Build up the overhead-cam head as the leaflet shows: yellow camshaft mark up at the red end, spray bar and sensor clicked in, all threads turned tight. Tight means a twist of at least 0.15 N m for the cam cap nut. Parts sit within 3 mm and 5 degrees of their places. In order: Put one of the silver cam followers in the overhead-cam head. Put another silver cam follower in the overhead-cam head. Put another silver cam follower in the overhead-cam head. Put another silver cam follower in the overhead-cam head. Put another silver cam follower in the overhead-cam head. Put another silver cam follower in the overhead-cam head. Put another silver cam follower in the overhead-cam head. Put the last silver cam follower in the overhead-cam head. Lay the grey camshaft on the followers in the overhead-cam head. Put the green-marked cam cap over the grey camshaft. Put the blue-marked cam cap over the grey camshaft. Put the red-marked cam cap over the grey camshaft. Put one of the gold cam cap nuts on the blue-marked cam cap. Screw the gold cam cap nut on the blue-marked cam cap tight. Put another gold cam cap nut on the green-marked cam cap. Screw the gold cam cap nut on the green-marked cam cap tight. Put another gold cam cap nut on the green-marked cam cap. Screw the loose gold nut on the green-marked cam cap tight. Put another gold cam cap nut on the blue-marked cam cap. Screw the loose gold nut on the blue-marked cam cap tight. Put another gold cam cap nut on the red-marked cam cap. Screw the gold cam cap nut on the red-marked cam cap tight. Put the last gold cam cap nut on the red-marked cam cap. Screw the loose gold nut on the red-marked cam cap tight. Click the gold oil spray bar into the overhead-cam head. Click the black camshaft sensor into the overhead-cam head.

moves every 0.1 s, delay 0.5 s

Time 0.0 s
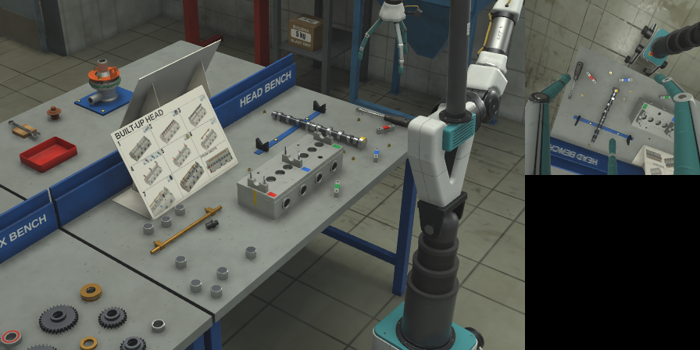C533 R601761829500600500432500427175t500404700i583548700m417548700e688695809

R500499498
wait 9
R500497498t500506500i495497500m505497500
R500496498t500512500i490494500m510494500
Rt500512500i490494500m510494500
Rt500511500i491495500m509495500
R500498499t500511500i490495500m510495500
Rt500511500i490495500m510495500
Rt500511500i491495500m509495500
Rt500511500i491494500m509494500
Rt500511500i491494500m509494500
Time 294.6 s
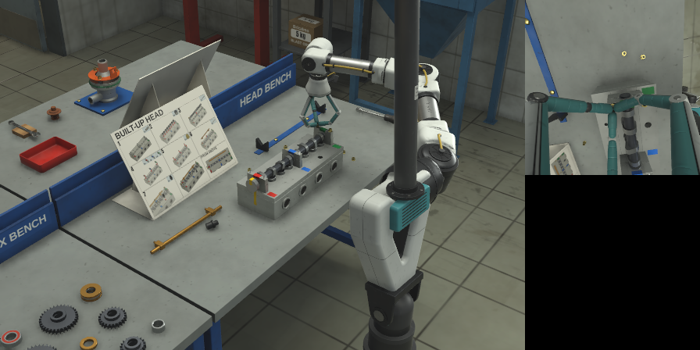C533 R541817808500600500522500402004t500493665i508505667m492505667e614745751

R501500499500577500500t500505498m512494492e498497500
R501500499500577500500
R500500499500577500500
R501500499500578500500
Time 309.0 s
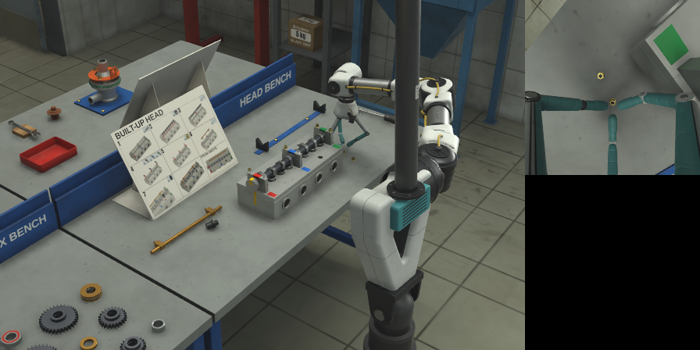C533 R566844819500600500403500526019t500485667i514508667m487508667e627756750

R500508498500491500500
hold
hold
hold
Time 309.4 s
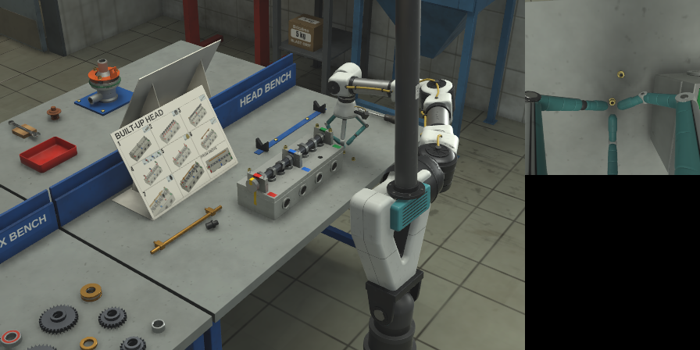C533 R566844819500600499409500459019t500485667i514508667m487508667e627757750

hold
R500503499
R500508498501500499500
R500511498
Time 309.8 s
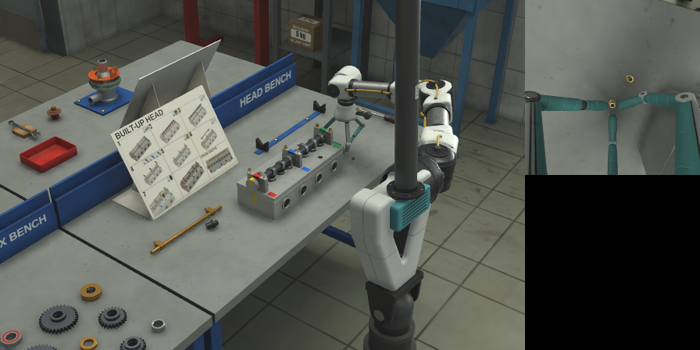C533 R566847819500600500418500442019t500485667i514508667m487508667e627758750

R500510498
R501506498500500500500
hold
hold
Rt500502500i498499500m502498500
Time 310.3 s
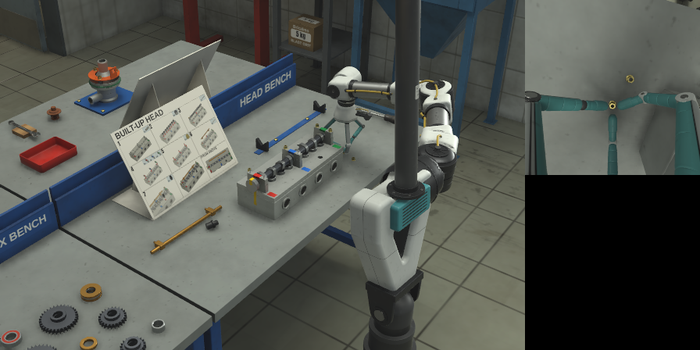C533 R566848820500600500419500442019t500485667i514508667m487508667e626758751

Rt500504500i496498500m504497500
Rt500504500i496498500
Rt500504500i496498500m504498500
Rt500504500i496497500m504498500
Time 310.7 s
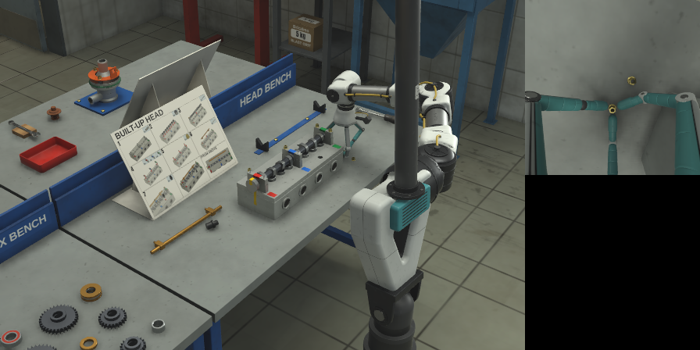C533 R566851819500600500419500442019t500485667i514508667m487508667e626760751

Rt500501500i500499500m501500500
Rt500501499i498499498m502499498
Rt500504497i495497496m505497496
Rt500506496i492496495m507495495
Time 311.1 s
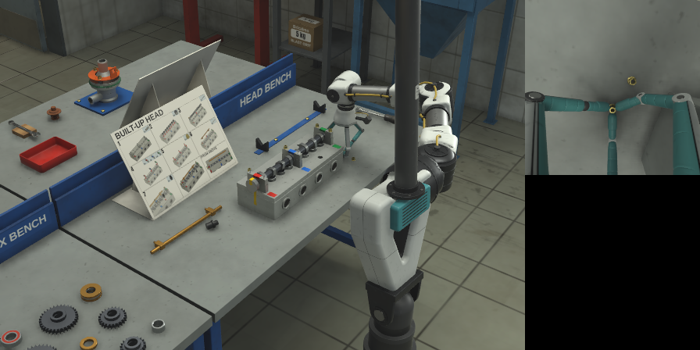C533 R566851819500600500419500442010t500489667i510506667m490505667e626760751

hold
Ri493497497m506496497
Rt500504498
hold
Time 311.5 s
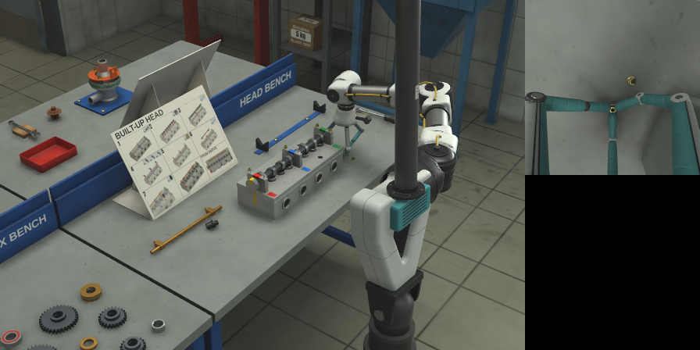C533 R566851819500600500419500442008t500490667i509505667m492505667e626760751

hold
R500490498500498500500
R499481498500495500500
R499469497500488500500
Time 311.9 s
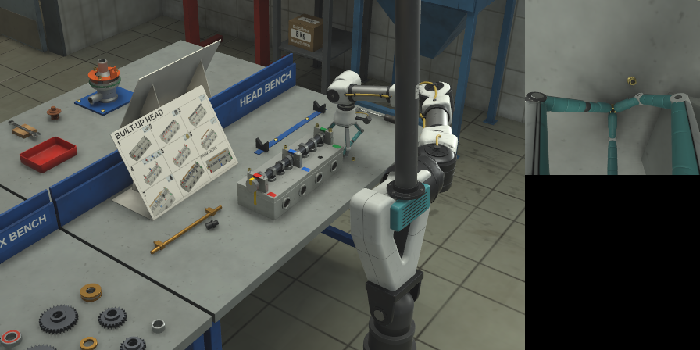C533 R566851819500600500419500442006t500491666i509505667m492505667e626760751

R498459496500481500500e501487499
R496448492500471500500e502483499
R491439488500463500500e502481498
R485434479500454500500e502481498
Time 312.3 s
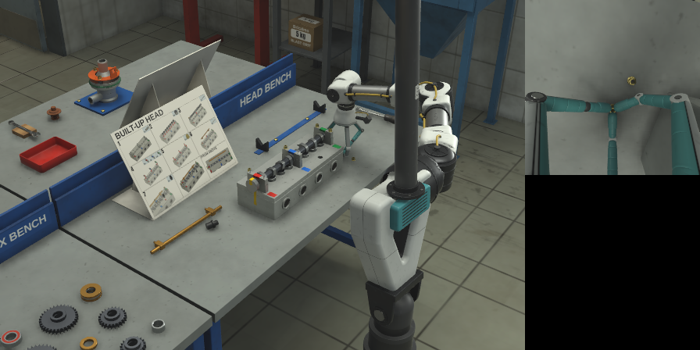C533 R566850819500600500419500441006t500491666i508505667m492505667e626760751

R478434471500448500500e499481499
R471440461500443500500e500483498
R465448452500441499500e497485499
R459461444500439499500e494489500
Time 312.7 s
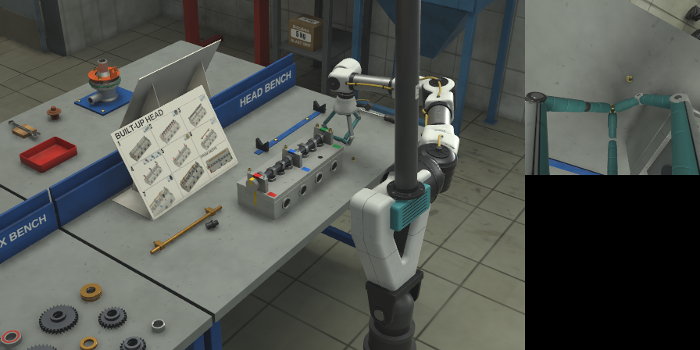C533 R565837818500600500435500424006t500491666i508505667m492505667e628756750

R455472440500439499500e489490502
R453481438499439500500
R454486438499442500500
R456492441499447500500
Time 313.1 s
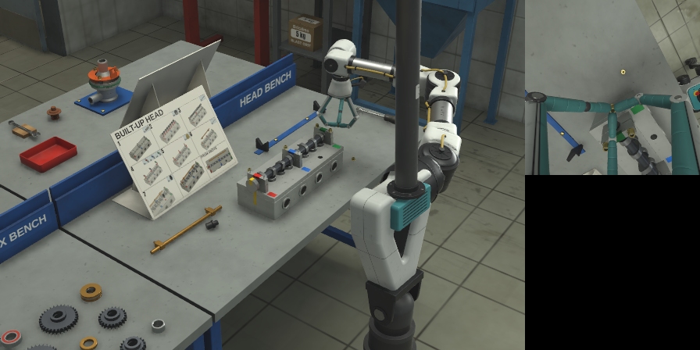C533 R558817809499600501487501401006t500491666i508505667m492505667e629749749

R459496445499452500500
R463501451499459500500e481497503
R468504456499466500500
R474510464500472500500
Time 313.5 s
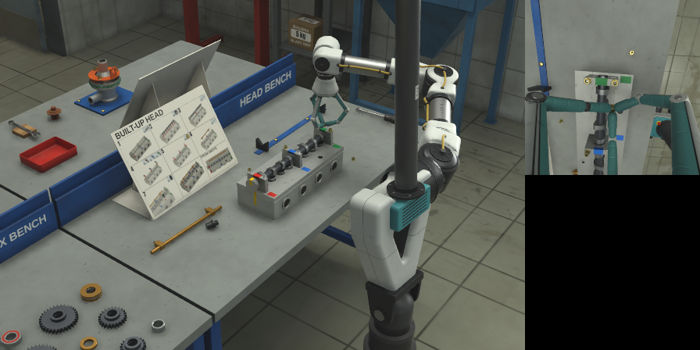C533 R544808790500600501553501415006t500491666i508505667m492505667e627745749

R480515472500478500500
R487518482500484500500
R493517489499490501500
R498512494
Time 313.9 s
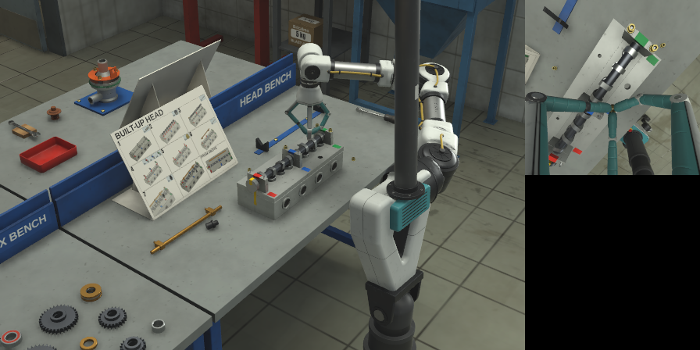C533 R531808773500600500588500453006t500491666i508505667m492505667e620744750

R500506497
hold
hold
hold
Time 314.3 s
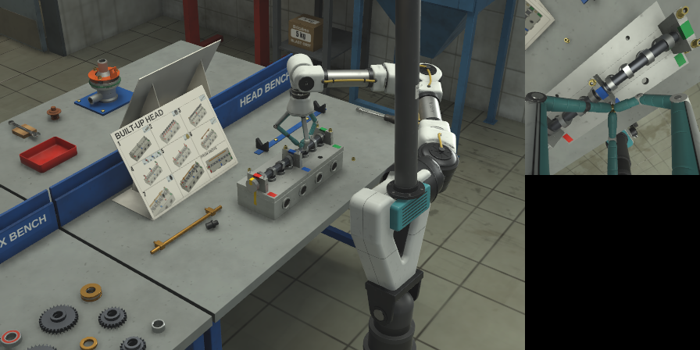C533 R525812765500600500597500474006t500491666i508505667m492505667e615745751

R499499499501490500500i493498496m506496496
R499500499501482500500
R499502499501482500500
R500503499
R500504499
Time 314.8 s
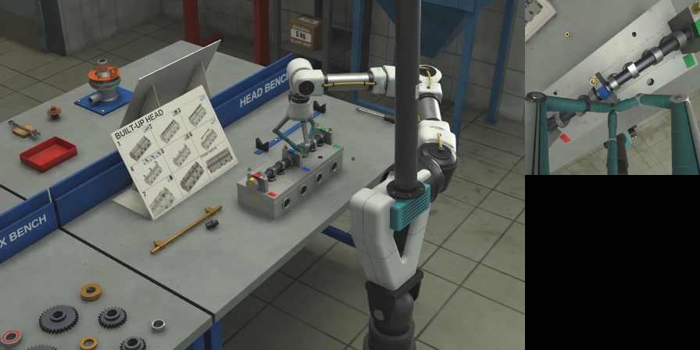C533 R524815764500600499598500479006t500491666i508505667m492505667e616746751

R500503498
R500502498
hold
hold
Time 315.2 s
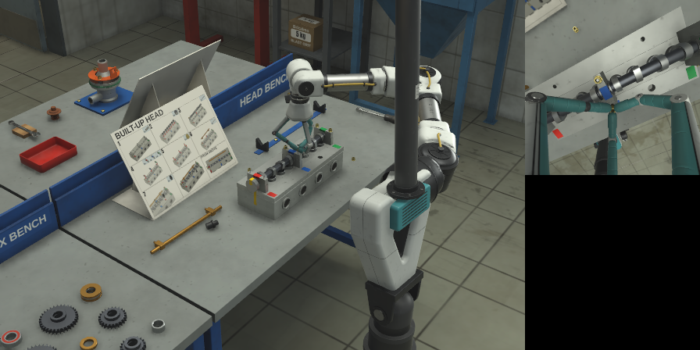C533 R524816764500600500600500494006t500491666i508505667m492504667e615747751

R500499499500523500500i492496496m508495495e499497500
R500498499500546500500t500506497i490495494m510494494
R500498499500564500500m510493494e500494499
R500498499500571500500
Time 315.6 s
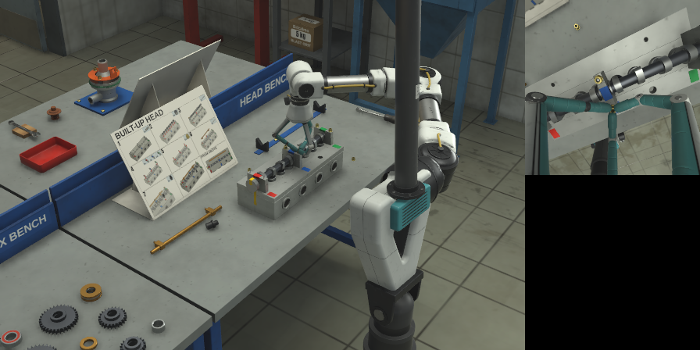C533 R524817764500600500600500496006t500491666i508505666m492505667e615748751

R500498499500574500500t500506497
R500498499500575499500e498497500
R500498499500575499500
R500498499500574500500
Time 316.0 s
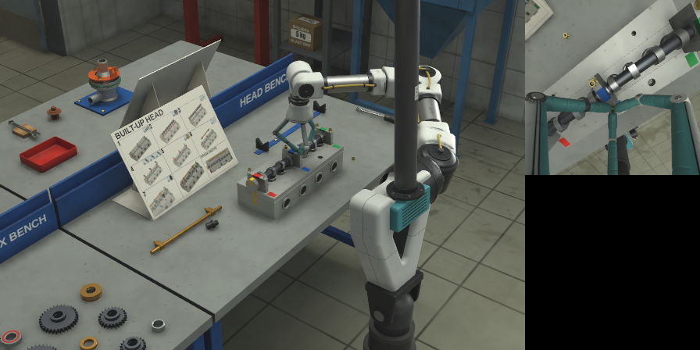C533 R524817764500600500595500468006t500491666i508505666m492505666e615747751

R500498499500574500500e501495499
R500498499500574500500
R500498499500575500500
R500499499500575500500
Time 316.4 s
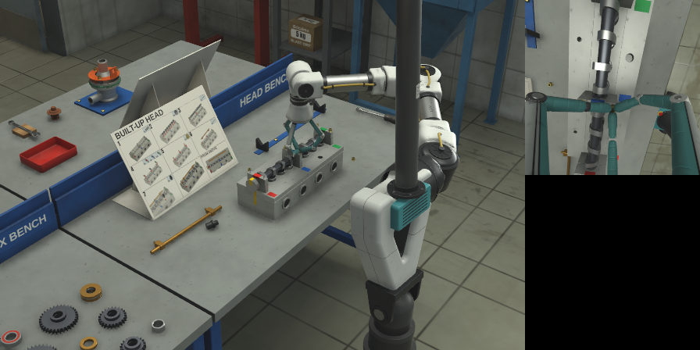C533 R524817764500600500551500414006t500491666i508505666m492505667e615746751

R500499499500575500500e500497500
R500499499500575500500
R500499499500575500500
R500499499500575500500e500496500
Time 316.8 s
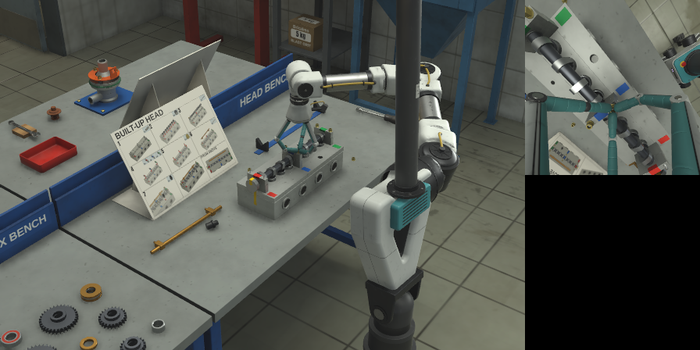C533 R524817764500600500461500408006t500492666i508505667m492505667e615744751

R500498499500574500500
R500499498500574500500
R500499499500574500500
R500499499500575500500e500494498
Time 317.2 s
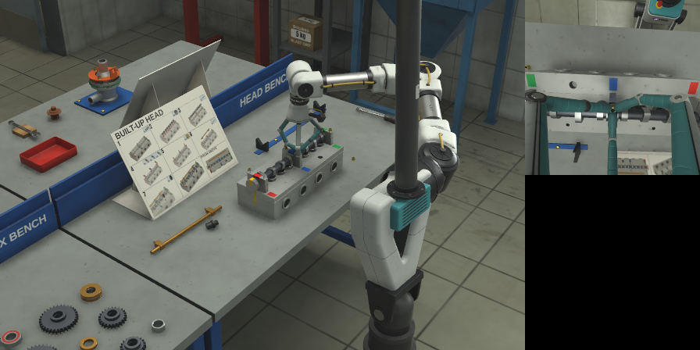C533 R524817764500600500406500467005t500491666i508505666m492504667e615743751

R500499499500575500500
R500498499500575500500
R500498498500575500500e500496499
R500498498500575500500
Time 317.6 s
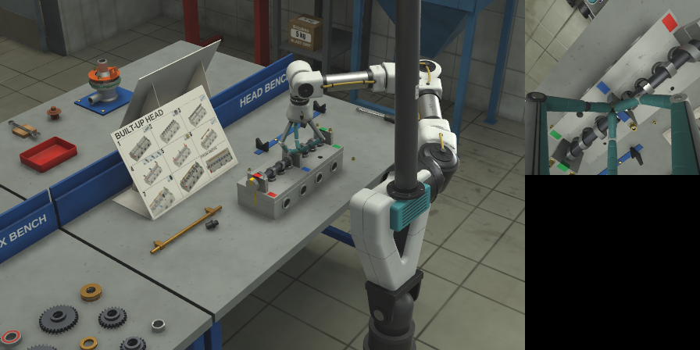C533 R524817764500600500412500547005t500491666i508505666m492504667e615742750

R500498498500574501500e499494499
R500498499500574501500
R500498499500574500500
R500499499500572500500e500496499
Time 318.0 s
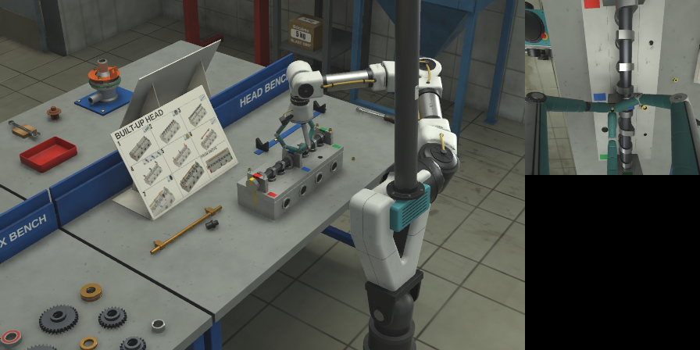C533 R524817764500600500476500597006t500491666i508504666m492504666e615740750

R500499499500556500500
R500499499500536500500t500505497i492497496m508495495
R500498499t500502499i497499499m503498499
R500498499500502500500t500499500i501500500m500500501
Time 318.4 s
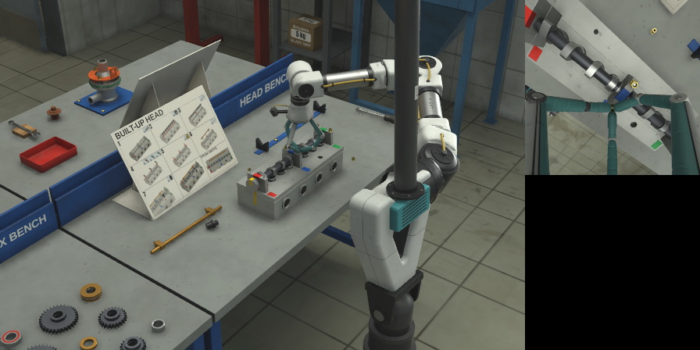C533 R524817764499600500555500584005t500491666i508505666m492504667e615738750

R500498499500477500500t500499500i501501500m499501500
R500498499500453500500t500498500i502501500m498501500e500504501
R500498498500435500500t500498500i502501500m498501499
R500498498500426500500t500497500i502501500
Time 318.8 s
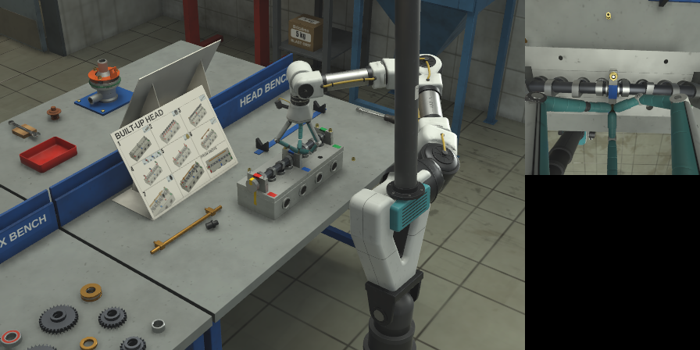C533 R524817764500600500592500539006t500491666i508505666m492504667e615737749

R500499498500423500500t500498500e502506501
R500499499500423500500i501501500m499501500
R500499499500423500500
R500499498500422500500e501507501
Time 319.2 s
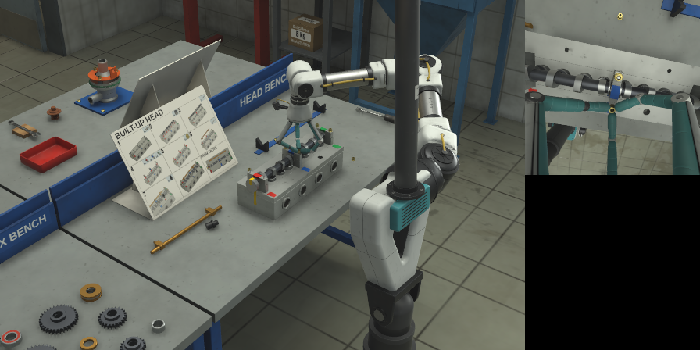C533 R524817764500600500583500555009t500489667i509505667m490505668e615738750

R500499499500422500500
R500498498500422500500t500499501i501500501e499504501
R500498498500422500500
R500498498500422500500
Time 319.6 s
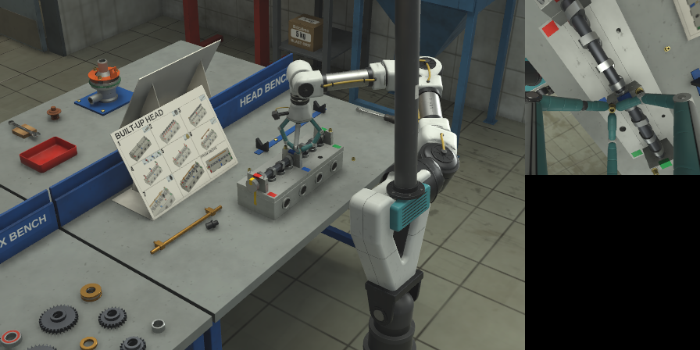C533 R524817764499600500505500600014t500486667i511507667m488506667e615739750

R500499499500422500500e500505502
R500499499500423500500
R500498499500423500500
R500498498500422500500e499504501
